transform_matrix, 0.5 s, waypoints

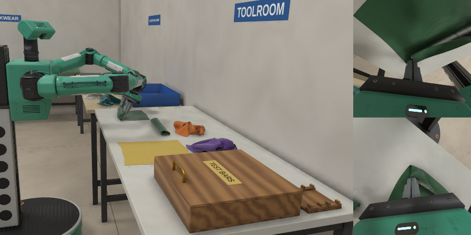R 570 22 902, -36 3 -93, -61 75 26, 1. L 578 230 902, -36 2 -93, -64 -73 23, 2. Base. Camera 200 -1978 1378, 32 92 -24, 95 -32 4
right matrix: -0.703 -0.615 -0.358 0.570 -0.666 0.746 0.026 0.022 0.251 0.257 -0.933 0.902; gripper: 0.001
left matrix: 0.679 -0.640 -0.359 0.578 -0.681 -0.732 0.018 0.230 -0.274 0.232 -0.933 0.902; gripper: 0.002
base: 0.000 0.000 0.000

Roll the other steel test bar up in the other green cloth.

right matrix: -0.658 -0.570 -0.491 0.583 -0.670 0.741 0.038 0.021 0.342 0.354 -0.870 0.893; gripper: 0.000
left matrix: 0.632 -0.600 -0.490 0.591 -0.677 -0.736 0.028 0.229 -0.378 0.314 -0.871 0.893; gripper: 0.000
